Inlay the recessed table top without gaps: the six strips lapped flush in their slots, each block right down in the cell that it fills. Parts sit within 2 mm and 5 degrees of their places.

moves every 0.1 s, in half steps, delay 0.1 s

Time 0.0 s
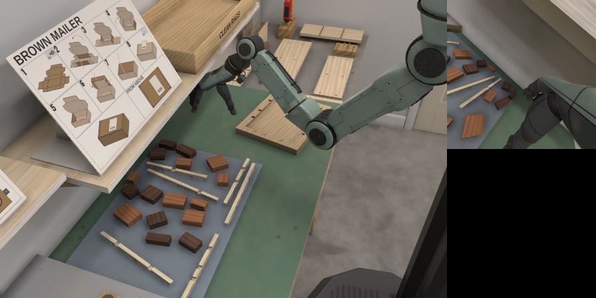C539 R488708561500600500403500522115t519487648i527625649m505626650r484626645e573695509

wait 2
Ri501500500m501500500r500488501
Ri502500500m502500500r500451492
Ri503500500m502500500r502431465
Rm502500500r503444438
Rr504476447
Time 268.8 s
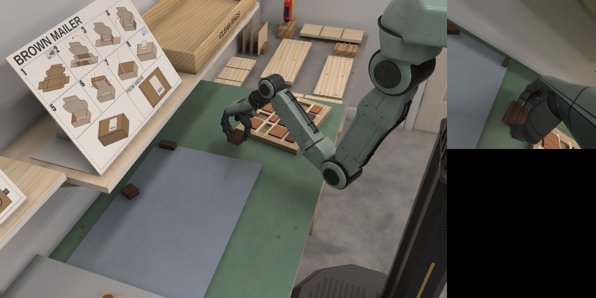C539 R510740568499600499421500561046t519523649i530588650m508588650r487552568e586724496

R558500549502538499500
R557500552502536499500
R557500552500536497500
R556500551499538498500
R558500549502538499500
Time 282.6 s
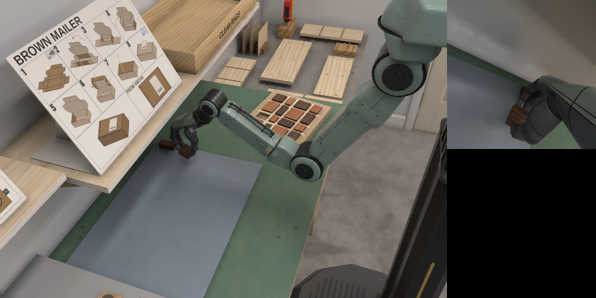C539 R465740551499600500424499565041t519524648i531584650m508585649r487551568e561715497

R578500567502498499500
R578500567502496499500
R578500567
R581500567499498498500
R578500567499498498500
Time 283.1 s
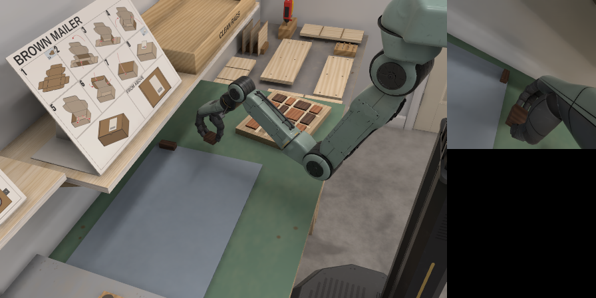C539 R487741569499600500422499563041t519524648i531584650m508585649r487551568e572719502

R578500567500498500500
R578500567500496500500
R578500567
R578500567500498497500
R578500567502498499500
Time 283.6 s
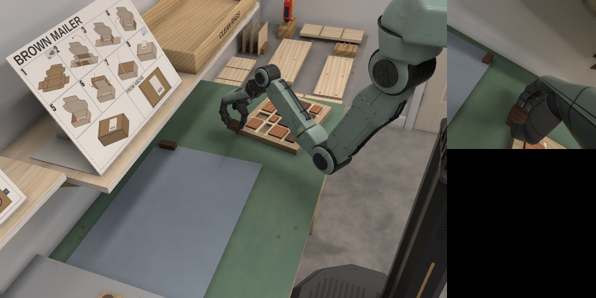C539 R509741588498600500420499560041t519524648i531584650m508585649r487551568e580719508

R578500567502498499500
R576500564
R568500557500498500500
R557500548500498500500
R545502539500498497500
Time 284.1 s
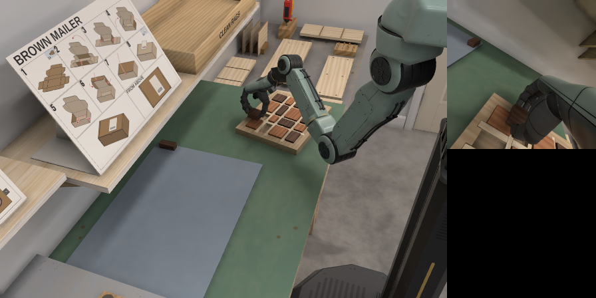C539 R529741605498600500419499558041t519524648i531584650m508585649r487551568e586717517

R532506527
R519510516
R507506507
hold
R500500500
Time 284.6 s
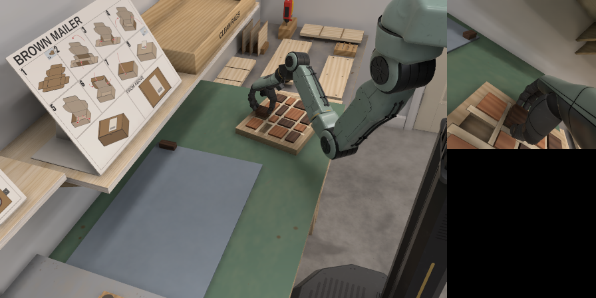C539 R535742610499600500418499558041t519524648i531584650m508585649r487551568e588716520

hold
hold
R502508499501500502500
R500516497
R500514500
R500506503
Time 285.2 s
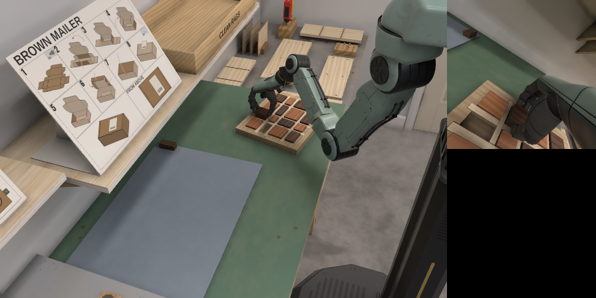C539 R535745610499600500419499558041t519524648i531584650m508585649r487551568e589716519

R501502502
R502502499498500501500
R502502496
R499502496
R496502498
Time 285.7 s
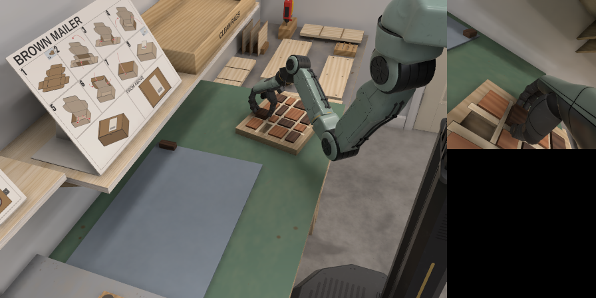C539 R535745610498600500419499558041t519524648i531584650m508585649r487551568e589716519

hold
R498500501
R501500502
R501502502
R500504500
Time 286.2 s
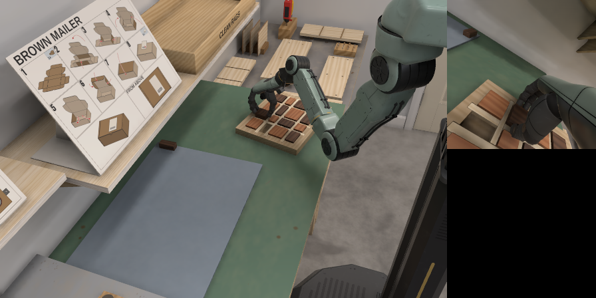C539 R535746610498600500419499558041t519524648i531584650m508585649r487551568e589716519

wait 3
Rt501515497i499492498m500494498
Rt500501500i500499500m500499500
Rt500499500i500501500m500501500
hold
R502500499t500499500i500501500m500501500
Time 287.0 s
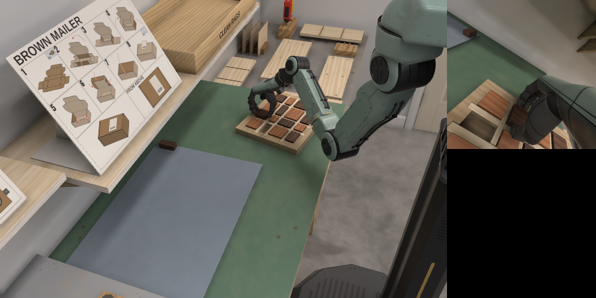C539 R535746610498600500419499558044t519523648i531586650m508587650r487551568e589716519

hold
Rt500494500i500505500m500505500r500500501
Ri500507499m500506499r500498506
Rt500493501i500505500m500504500r500499506
Ri500501500m500501500r500499507
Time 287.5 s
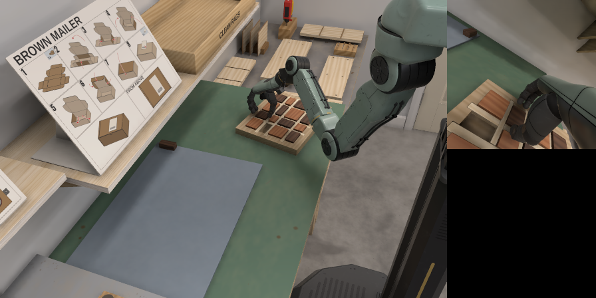C539 R535746610498600500419499558051t519522648i531592650m508592649r487549571e589716519

R500494497t500490500i500502500m500502500r500499506
R498484497t500485500i500505500m500505500r500499505
R488480494t500481499i500508500m500508500
R469480488500498500500t500494500
R450486479500496500500t500502500r500500501
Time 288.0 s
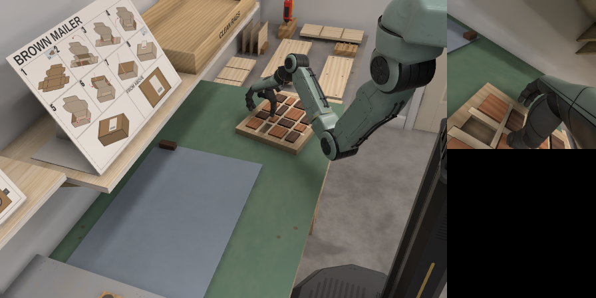C539 R533743609498600500418499558074t519506648i531599650m509599649r487548579e588716519

R437492471500494500500t500506500
R425498465500492500500t500504500
R416500462500492500500
R409500460500492500500
R407500461500492500500
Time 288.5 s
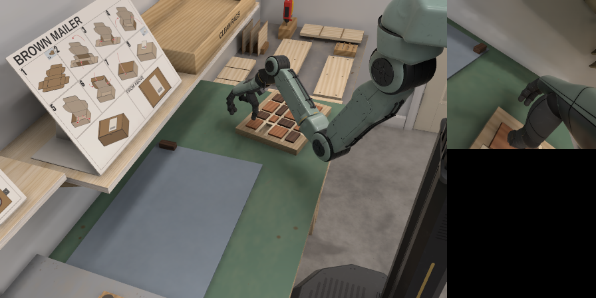C539 R513742600499600500415499553071t519511648i531601650m509601649r487548580e581715518

R406498459501492502500
R408498458501492502500
R408500458500492500500
R406500459500492500500
R406500459501492502500
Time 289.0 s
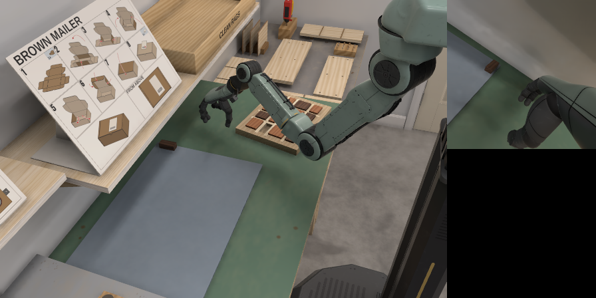C539 R487742589500600500411500546070t519511648i531601650m509601649r487548580e570712517

R406498459501492502500
R408498458501492502500
R408498458500492503500
R410500461500492503500
R417500464500494500500
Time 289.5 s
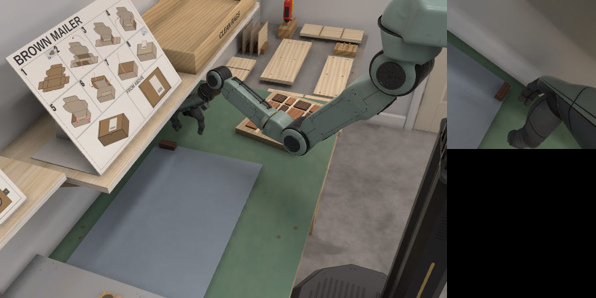C539 R461741578500600500408500539070t519511648i531601650m509601649r487548580e556706517

R427500467500494500500
R440502472
R456504480501496502500
R472508488
R485508493
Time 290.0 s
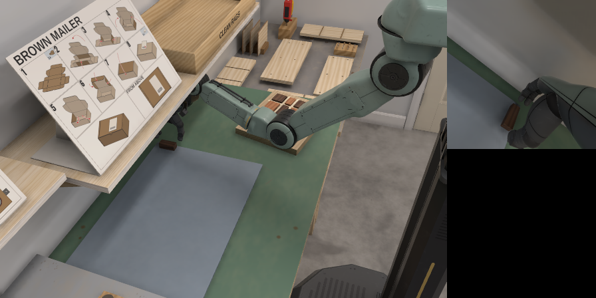C539 R444742570500600500406500534070t519511648i531601650m509601649r487548580e545699517

hold
hold
hold
R498516501
R497530502500502500500
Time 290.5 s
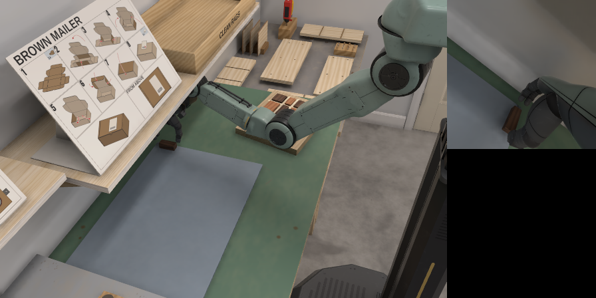C539 R443743570500600500406500534070t519511648i531601650m509601649r487548580e544698516

R497530502
R498520501
R500510500
R502504499
hold
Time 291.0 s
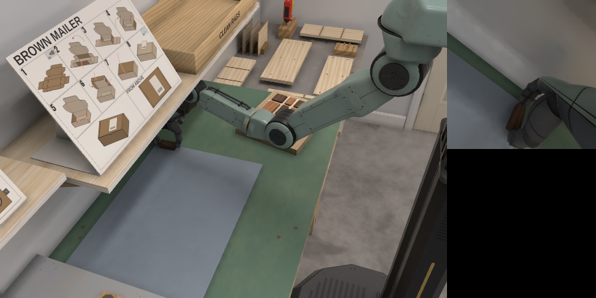C539 R443749570500600500406500535070t519511648i531601650m509601649r487548580e544698516

Rt500502500i500498500m500499500
Rt500506500i500495500m500495500
Ri500495500
Rt500505500i500495500m500495500
Rt500504500i500495500m500495500
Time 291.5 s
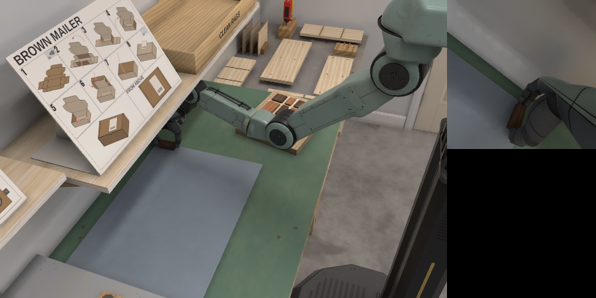C539 R443749570500600500406500535061t519516648i531596650m508597650r487548580e544698516

Rt500499500i500499500m500499500
Rt501510499i499496499m500497499r500500499
Rt502521497i499491499m499492498r500500496
Rt502529495i499487498m499488497
Rr500500496
Rt502528495i499484498m500485497r500500497
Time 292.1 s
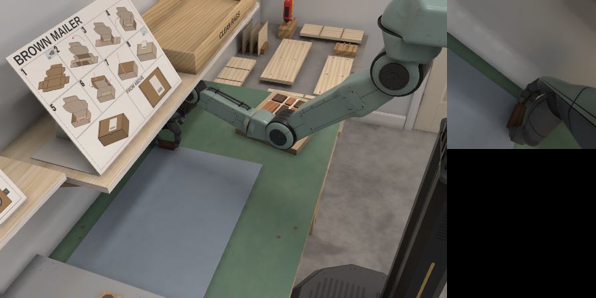C539 R443749570500600500406500535056t520519648i531594650m508595649r487548576e544698516

Rr500500497
Rr500501497
R500498500
R500488500t502529494m499486497r500501497
R501474502
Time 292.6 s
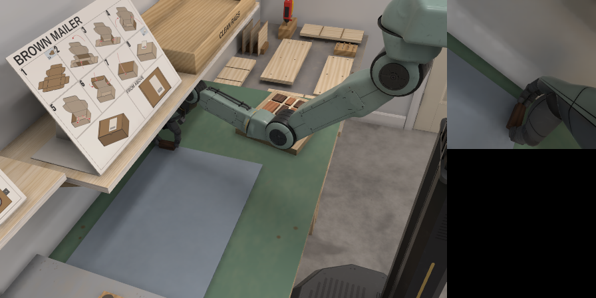C539 R443749570500600500406500535056t520518649i531593650m509594649r487549571e544698516

R507462503500504500500r500501497
R517460503500508500500
R532472507500516500500
R547486510500526500500r500502499
R558496512500532500500
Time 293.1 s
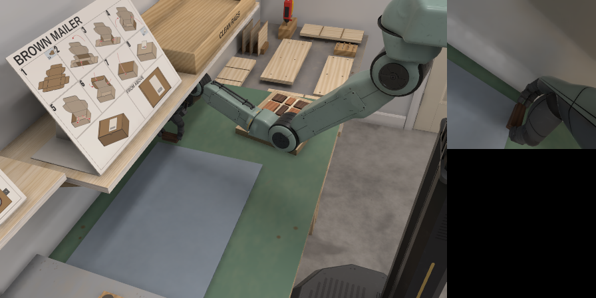C539 R448741571499600500410499544056t520518648i531594650m508594650r487550568e546700515

R564500513500536500500
R567502514499536498500
R567502514499536498500
R567502514499538498500
R568502512500538497500
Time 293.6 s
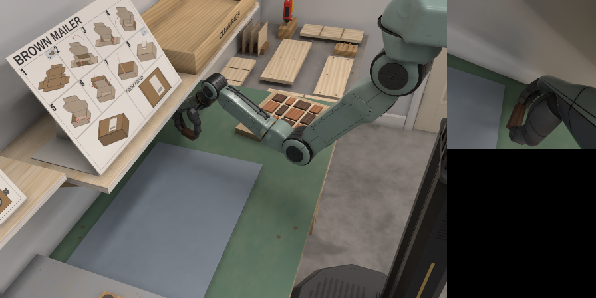C539 R466740575498600500430499571056t520518648i531594650m508594650r487552567e556710510

R567500514500538497500
R567500514500536500500
R568502515500536500500
R568502515500538497500
R567500514500538497500
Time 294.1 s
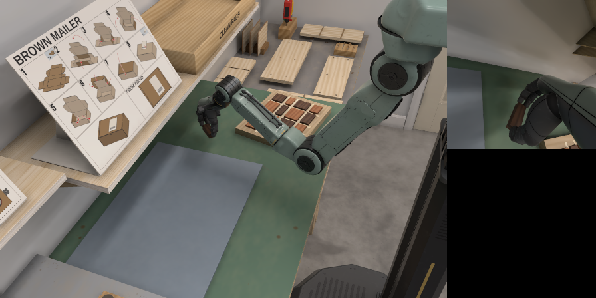C539 R484740579498600501459499591056t520518648i531594650m508594650r487552567e565715505

R567502514499536498500
R568502515499536498500
R568502515500538497500
R567500514500538497500
R567500514499538498500
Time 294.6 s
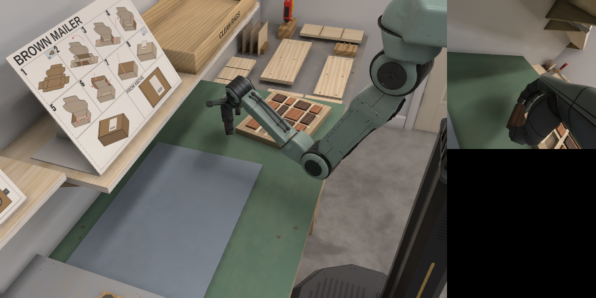C539 R503740582498600501494499600056t520518648i531594650m508594650r487552567e571718502

R568500515499538498500
R568502515500536497500
R567502514500536497500
R567500514499538498500
R562500514499536498500
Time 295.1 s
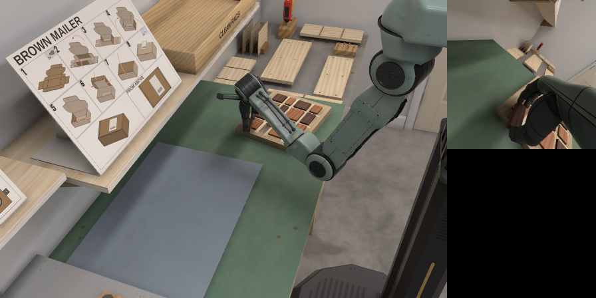C539 R521740586499600501529499596056t520518648i531594650m508594650r487552567e575720502

R559502514500532497500
R550504511500528497500
R540506508499522498500t501529495
R529508506500516500500
R520508503500510500500
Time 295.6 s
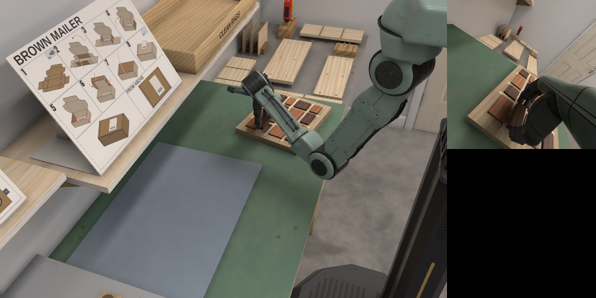C539 R535741589499600501553499585056t519518649i531593650m508594650r487552567e577720503

R508506501500506497500
hold
hold
hold
R500508500498500501500
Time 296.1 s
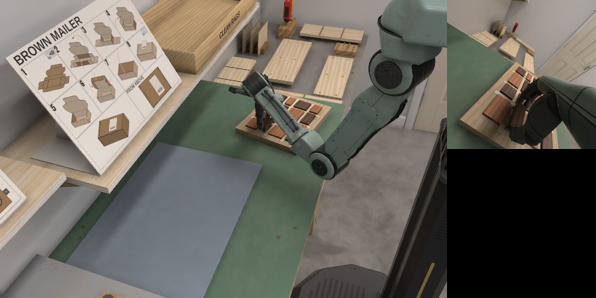C539 R537742589500600501556499583056t519518649i531593650m508594650r487552567e577720503

R498514501
R500512500
R499508498
hold
R498502501
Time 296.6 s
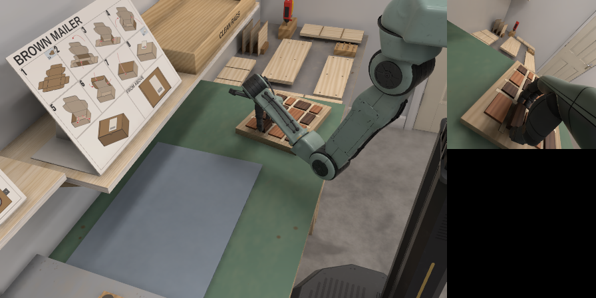C539 R537745589500600501556499583056t518518649i531593650m508594650r487552567e578720503

R498502504
R500502503
R503500500
hold
R502502499
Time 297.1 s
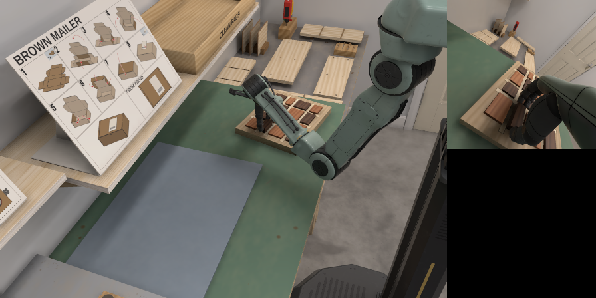C539 R537745590500600501556500583056t518518649i531593650m508594650r487552567e578720503

R499502498
R499502498
R498504501
Rt503529494
R500500500
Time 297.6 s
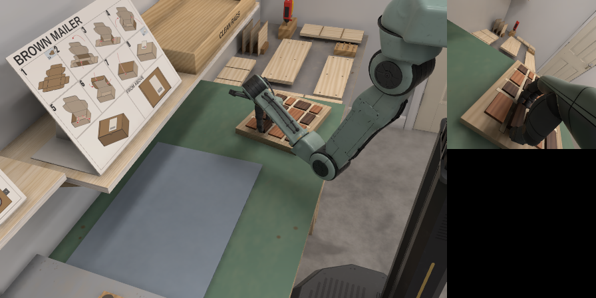C539 R537746590500600501556500583056t518518649i531593650m508594650r487552567e578720503

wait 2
Rt502522497i499489499m500490498
Rt501508499i500496499m500496499
Rt500499500i500500499m499500500
Ri500501500m500501500
hold
Rt500500499i500501500m500501500
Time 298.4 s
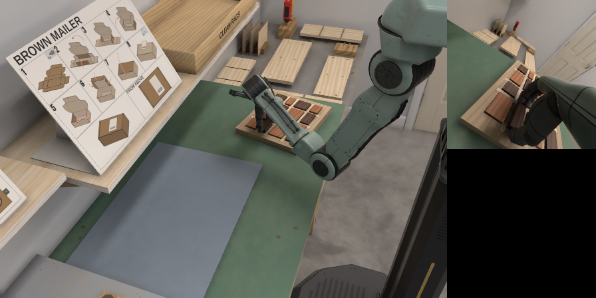C539 R537746590500600501556500583060t519516649i531595650m508595650r487552567e578720503

Rt500498500i500503500m500503500
Rt500494500i500506500m500506500r500498503
Rt500496500i500504500m500504500r500497507
Rt501499500i500502500m500501500r500497508
R500498500r500499507
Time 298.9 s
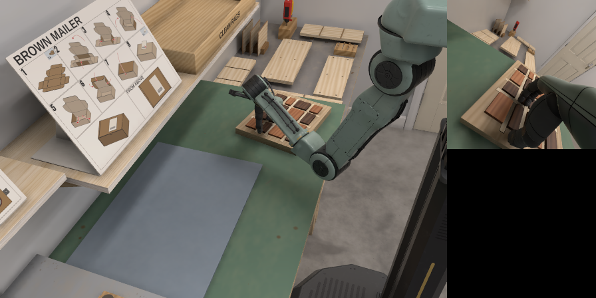C539 R537746589500600501556500583069t519511649i531598650m508601650r487550571e578720503

R500490500i500502500r500500505
R499478498r500500503
R495464494499498498500i499500500
R488458484499494498500i500499500r500500501
R477464468500486500500
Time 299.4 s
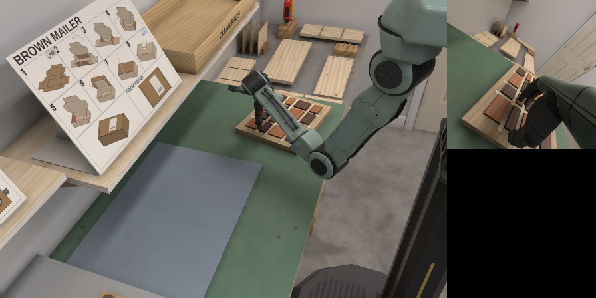C539 R536740589500600501555499584068t519512649i530600650m508600650r487549579e577720504

R465474451500478500500
R453488435498472501500
R444496427498468501500
R442500423499466498500
R444502422497466500500
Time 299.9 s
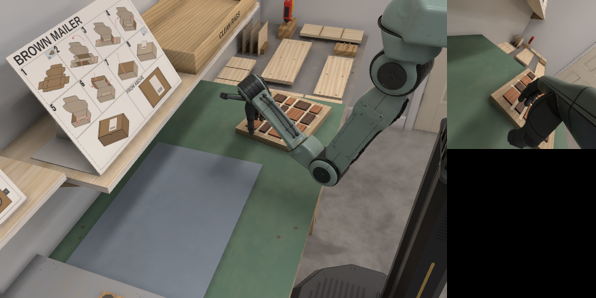C539 R524735572500600501533499594068t519512649i531599650m508600650r487549579e576721498

R447502427498468501500
R451500432498470501500
R457500444498474501500
R466500456498480501500
R477502468498486501500
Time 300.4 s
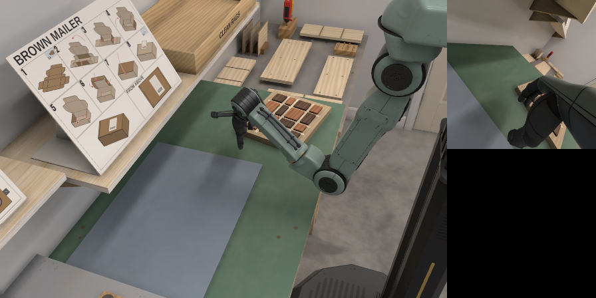C539 R511735554500600501506499600068t519512649i531599650m508600650r487549579e578723490

R485500479498490501500
R493500490
hold
hold
hold
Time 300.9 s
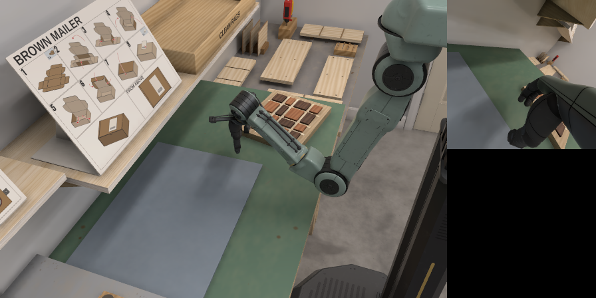C539 R508735550500600500500500600068t519512649i531599650m508600650r487549579e578723488

hold
hold
hold
hold
hold
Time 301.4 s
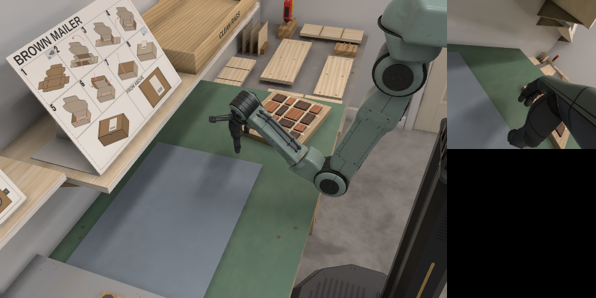C539 R508735551500600500500500600068t519512649i531599650m508600650r487549579e578723488

done
